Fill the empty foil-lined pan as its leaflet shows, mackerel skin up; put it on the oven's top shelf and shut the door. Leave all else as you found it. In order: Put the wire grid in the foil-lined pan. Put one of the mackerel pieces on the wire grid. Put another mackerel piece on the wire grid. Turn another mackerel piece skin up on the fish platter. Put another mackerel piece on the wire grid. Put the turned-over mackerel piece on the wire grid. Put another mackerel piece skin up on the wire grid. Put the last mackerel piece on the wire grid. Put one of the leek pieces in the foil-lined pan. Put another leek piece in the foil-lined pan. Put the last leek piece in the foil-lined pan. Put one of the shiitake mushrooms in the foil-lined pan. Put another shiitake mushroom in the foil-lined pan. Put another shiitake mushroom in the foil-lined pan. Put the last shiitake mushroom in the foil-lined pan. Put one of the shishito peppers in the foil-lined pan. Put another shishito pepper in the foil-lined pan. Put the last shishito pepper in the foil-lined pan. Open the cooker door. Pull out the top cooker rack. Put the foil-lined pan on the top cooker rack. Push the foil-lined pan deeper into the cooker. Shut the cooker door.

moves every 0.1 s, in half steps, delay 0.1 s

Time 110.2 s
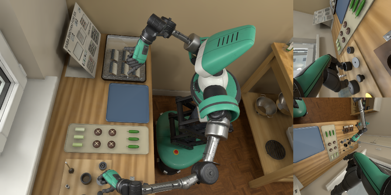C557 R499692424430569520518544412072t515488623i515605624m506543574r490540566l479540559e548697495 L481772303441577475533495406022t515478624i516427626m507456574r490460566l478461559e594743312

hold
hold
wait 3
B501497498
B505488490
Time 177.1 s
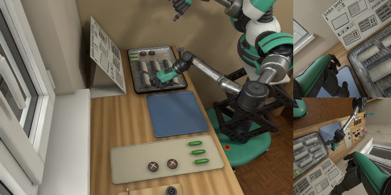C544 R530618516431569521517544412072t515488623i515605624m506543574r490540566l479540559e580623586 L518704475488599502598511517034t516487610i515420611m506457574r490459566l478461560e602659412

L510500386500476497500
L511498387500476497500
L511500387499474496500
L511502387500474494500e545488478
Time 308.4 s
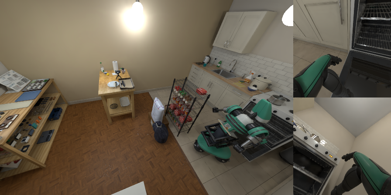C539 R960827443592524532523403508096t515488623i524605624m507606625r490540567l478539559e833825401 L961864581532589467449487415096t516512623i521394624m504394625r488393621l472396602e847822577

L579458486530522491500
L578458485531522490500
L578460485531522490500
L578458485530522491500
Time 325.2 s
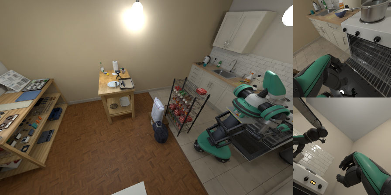C539 R960745443592524532523403508020t515530624i521564626m504565626r487564622l472567609e833744401 L983758511530595489498489401024t515473624i521434625m504433625r487433621l472431609e891722529

L470502547510458513500e523466514
L481498530507474507500e514478508
hold
hold
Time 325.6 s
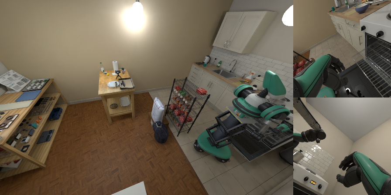C539 R960745443592524532523403508020t515530624i521564626m504565626r487564622l472567609e833744401 L977759519525597502524496403024t515473624i521434625m504433625r487433621l472431609e896715532

hold
L500498500
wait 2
R504502502502498503500
R510508508504496510500
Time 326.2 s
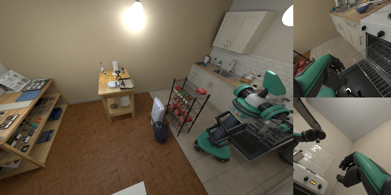C539 R960745443592524532523403508020t515530624i521564626m504565626r487564622l472567609e833744401 L977759519525597502524496403024t515473624i521434625m504433625r487433621l472431609e896715533

R518514517503494517500
R524520523505494523500e519504505
R530526526506492529500e523506507
R534532528509492537500
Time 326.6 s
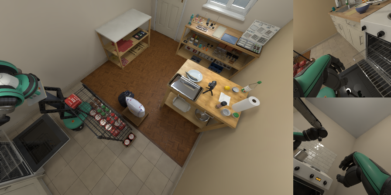C564 R045778337446533423476406477020t515530624i521564626m504565626r487564622l472567609e128774444 L073789268481597485427496569024t515473624i521434625m504433625r487433621l472431609e148745300

R485536454515494458500
R485540454517498454500
R483542458519502452500
R480542464521506448500e460498469
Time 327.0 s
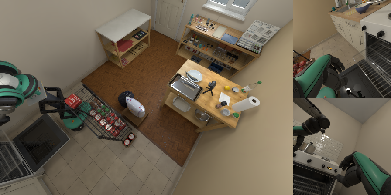C564 R043787327461553425453418467020t515530624i521564626m504565626r487564622l472567609e122775439 L073789268481597485427496569024t515473624i521434625m504433625r487433621l472431609e148745300

R478540470521512446500e452496471
R474538480523520446500e450494469
R472536490523528448500e452492465
R470528502525536452500e452488465
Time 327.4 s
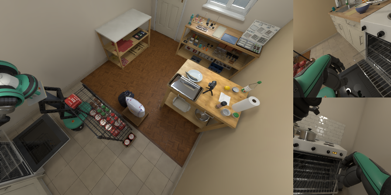C564 R039797321480574436424447462020t515530624i521564626m504565626r487564622l472567609e114775432 L073789268481597485427496569024t515473624i521434625m504433625r487433621l472431609e148745300

R468520514523544456500e452486465
R468512524523550460500e452484465
R468502532520556466500e452482465
R467492540518560472500e454480467
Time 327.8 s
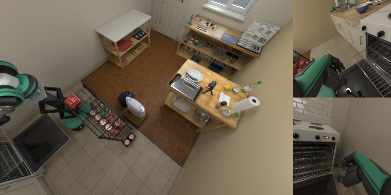C564 R033802324489588453404479482020t515530624i521564626m504565626r487564622l472567609e104772425 L073789268481597485427496569024t515473624i521434625m504433625r487433621l472431609e148745300

R471486546516560480500e458478469
R477478550516560486500e462478471
R483474552514558490500e466478474
R485472550512556494500e470480474
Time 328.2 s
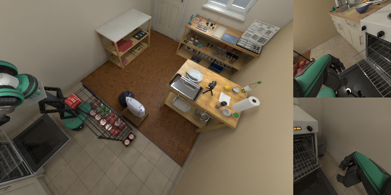C564 R027799334487594469403494522020t515530624i521564626m504565626r487564622l472567609e096768420 L073789268481597485427496569024t515473624i521434625m504433625r487433621l472431609e148745300

R489470546512552498500e472482476
R493470540510546502500e476482480
R498472536508538504500e480486484
R498474528506532504500e486486488
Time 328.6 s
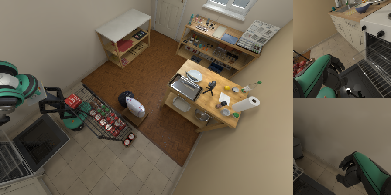C564 R024794344478596482417492556020t515530624i521564626m504565626r487564622l472567609e090764415 L073789268481597485427496569024t515473624i521434625m504433625r487433621l472431609e148745300

R500482522504524502500e488490490
R500486512502514500500
R500494506502506500500
hold
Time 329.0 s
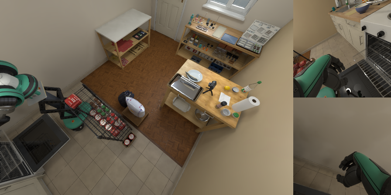C564 R024789349474596489429489569020t515530624i521564626m504565626r487564622l472567609e088762414 L073789268481597485427496569024t515473624i521434625m504433625r487433621l472431609e148745300

hold
hold
B498499500
B496498499
B492497499
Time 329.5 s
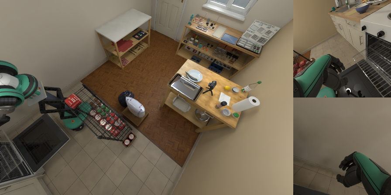C564 R024789349473596490430488570020t515530624i521564626m504565626r487564622l472567609e088762414 L073789268481597485427496569024t515473624i521434625m504433625r487433621l472431609e149745300

B488495499
B483493499
B480491499
B476489499
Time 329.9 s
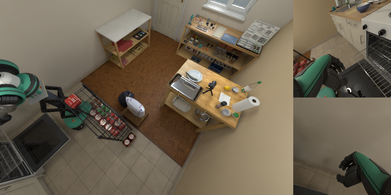C564 R026789353474596490430488570020t515530624i521564626m504565626r487564622l472567609e091762418 L075789272481597485428496569024t515473624i521434625m504433625r487433621l472431609e151745305

B473488498
B469486498
B465485498
B461483498
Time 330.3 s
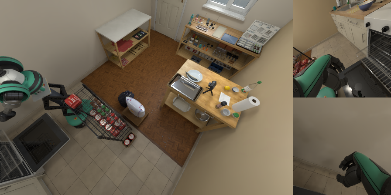C564 R032789365474596490430488570020t515530624i521564626m504565626r487564622l472567609e097762429 L080789283481597485428496569024t515473624i521434625m504433625r487433621l472431609e156745315

B458482497
B455480497
B452479497
B449478497
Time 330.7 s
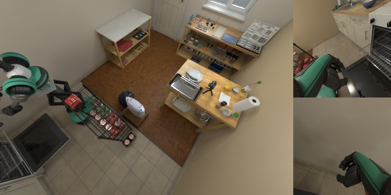C564 R041789381473596490430488571020t515530624i521564626m504565626r487564622l472567609e106762445 L089789300480597485428496570024t515473624i521434625m504433625r487433621l472431609e165745331

B447477497
B444475496
B442474496
B440474496
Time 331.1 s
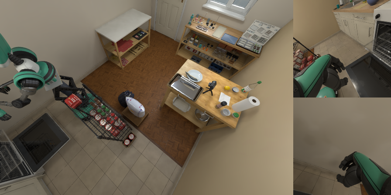C564 R052789403473596490431488572020t515530624i521564626m504565626r487564622l472567609e118762466 L100789321480597485429496570024t515473624i521434625m504433625r487433621l472431609e176745351

B438473496
B436472496
B435472496
B434472496
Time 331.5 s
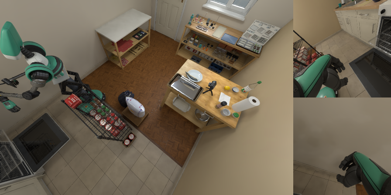C564 R066789428473596491432488572020t515530624i521564626m504565626r487564622l472567609e133762490 L113789345480597486430496571024t515473624i521434625m504433625r487433621l472431609e189745375

R502500500 B433470496
B432470496
B432470496
B432471496
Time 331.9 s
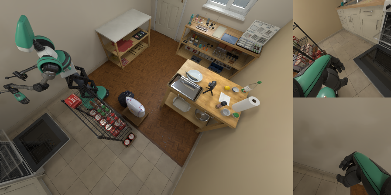C564 R082789455473596491433488573020t515530624i521564626m504565626r487564622l472567609e149762517 L127789372480597486431496572024t515473624i521434625m504433625r487433621l472431609e204745401

B432470496
B432471495
B433470495
B434471496
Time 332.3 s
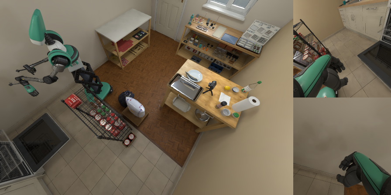C564 R096789479473596491434488574020t515530624i521564626m504565626r487564622l472567609e166762543 L140789395480597486432496573024t515473624i521434625m504433625r487433621l472431609e219745427

B435471496
B436472496
B437473496
B439474496
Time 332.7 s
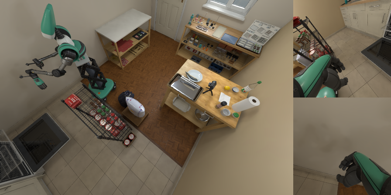C564 R113789509473596491435488575020t515530624i521564626m504565626r487564622l472567609e182762569 L156789424480597486433496574024t515473624i521434625m504433625r487433621l472431609e234745451

B441474496
B443475497
B445476497
B448477497
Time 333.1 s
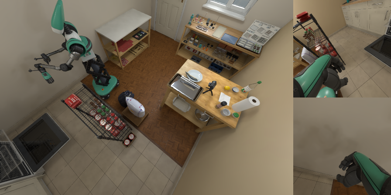C564 R126789530473596492435488575020t515530624i521564626m504565626r487564622l472567609e197762591 L169789445479597486433496574024t515473624i521434625m504433625r487433621l472431609e248745474

B451478497
B454480497
B457482497
B460483497
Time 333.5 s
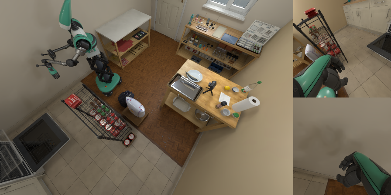C564 R140789552473596492436488576020t515530624i521564626m504565626r487564622l472567609e210762610 L182789467479597486434496575024t515473624i521434625m504433625r487433621l472431609e260745492

B464484498
B467485498
B471487498
B475489498
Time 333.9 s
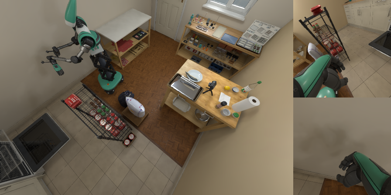C564 R150789567473596492437488576020t515530624i521564626m504565626r487564622l472567609e219762624 L191789481479597487434496575024t515473624i521434625m504433625r487433621l472431609e269745506

B479491499
B482492499
B486494499
B490496499
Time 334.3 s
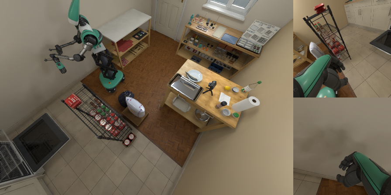C564 R155789575473596492437488577020t515530624i521564626m504565626r487564622l472567609e225762633 L196789490479597487435496576024t515473624i521434625m504433625r487433621l472431609e274745514

B494498500
B497499500
B494501498
B487503495
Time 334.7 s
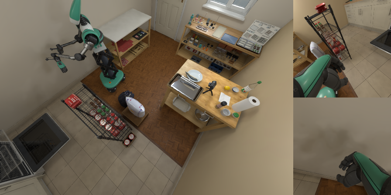C564 R157789578472596492437488577020t515530624i521564626m504565626r487564622l472567609e227762636 L198789492479597487435496576024t515473624i521434625m504433625r487433621l472431609e276745517

B479505493
B471506491
B462508488
B455510486
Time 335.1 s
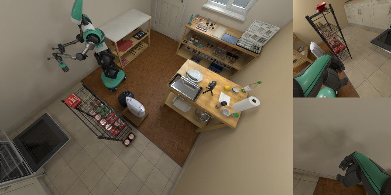C564 R162790582473596493438488578020t515530624i521564626m504565626r487564622l472567609e236762639 L201789495479597487436496577024t515473624i521434625m504433625r487433621l472431609e282745520

B450511484
B444512482
B438514480
B434516478
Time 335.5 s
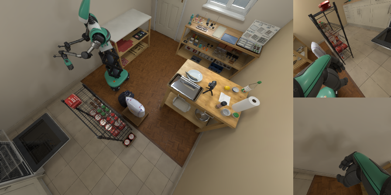C564 R183789596472596494442488580020t515530624i521564626m504565626r487564622l472567609e257762649 L218789508479597488440496580024t515473624i521434625m504433625r487433621l472431609e298745527

B430516477
B428517477
B426517477
B426517476
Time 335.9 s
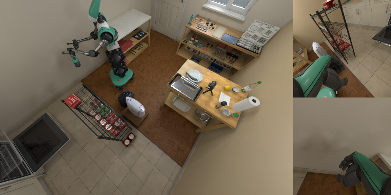C564 R211789612472596496447488584020t515530624i521564626m504565626r487564622l472567609e288762660 L240789522478597490445496583024t515473624i521434625m504433625r487433621l472431609e321745536

B425517476
B427517476
B429516477
B433515478
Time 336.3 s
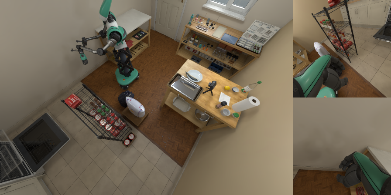C564 R242789627472596498453488587020t515530624i521564626m504565626r487564622l472567609e322762670 L265789536477597491451496587024t515473624i521434625m504433625r487433621l472431609e346745544

B436515480
B441513481
B446512483
B453510485
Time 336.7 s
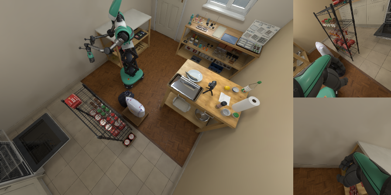C564 R269789639471596499458488590020t515530624i521564626m504565626r487564622l472567609e352762677 L287789546476597492456496590024t515473624i521434625m504433625r487433621l472431609e369745550

B460509487
B468507489
B475506492
B483504495
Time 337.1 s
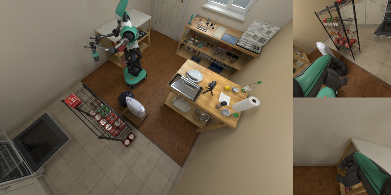C564 R286789645471596500461488591020t515530624i521564626m504565626r487564622l472567609e371762681 L301788552476597493459496591024t515473624i521434625m504433625r487433621l472431609e384745553

B491502497
B495501499
B492501501
B485502503
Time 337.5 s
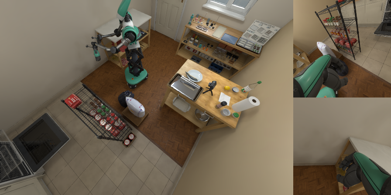C564 R293789647471596501463488592020t515530624i521564626m504565626r487564622l472567609e377762682 L306789553476597494460496592024t515473624i521434625m504433625r487433621l472431609e388745554

B477503504
B469505505
B461506506
B455507508
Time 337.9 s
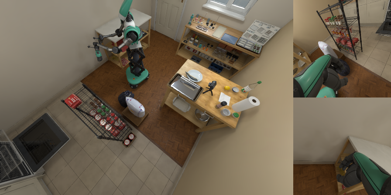C564 R298790647472596501462488592020t515530624i521564626m504565626r487564622l472567609e385762682 L313789553477597493460496591024t515473624i521434625m504433625r487433621l472431609e397745554

B449508509
B444509509
B438510510
B433510511
